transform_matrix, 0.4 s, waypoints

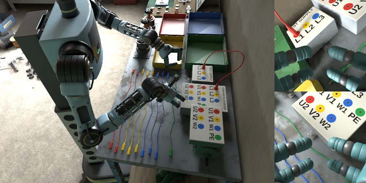R 446 -117 113, 54 36 -76, 51 -86 -5, 20, tips 19 -18 109, 19 18 109, -19 18 109, -19 -18 109. L 513 124 100, 68 -49 -55, -73 -55 -41, 21, tips 19 18 109, 19 -18 109, -19 -18 109, -19 18 109. Base. Camera 284 -753 894, -2 66 -75, 99 -7 -9
right matrix: 0.672 0.510 0.536 0.446 0.365 -0.859 0.360 -0.117 0.644 -0.046 -0.763 0.113; gripper: 0.020; thumb: 0.019 -0.018 0.109; index: 0.019 0.018 0.109; middle: -0.019 0.018 0.109; ring: -0.019 -0.018 0.109
left matrix: 0.102 -0.731 0.675 0.513 -0.675 -0.549 -0.492 0.124 0.731 -0.406 -0.549 0.100; gripper: 0.021; thumb: 0.019 0.018 0.109; index: 0.019 -0.018 0.109; middle: -0.019 -0.018 0.109; ring: -0.019 0.018 0.109
base: 0.000 0.000 0.000

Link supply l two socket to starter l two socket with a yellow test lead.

right matrix: 0.561 0.792 0.242 0.334 0.725 -0.611 0.318 -0.182 0.399 -0.003 -0.917 0.092; thumb: 0.019 -0.019 0.109
left matrix: 0.032 -0.919 0.392 0.443 -0.897 -0.200 -0.395 0.130 0.442 -0.339 -0.831 0.074; gripper: 0.020; thumb: 0.019 0.019 0.109; index: 0.019 -0.019 0.109
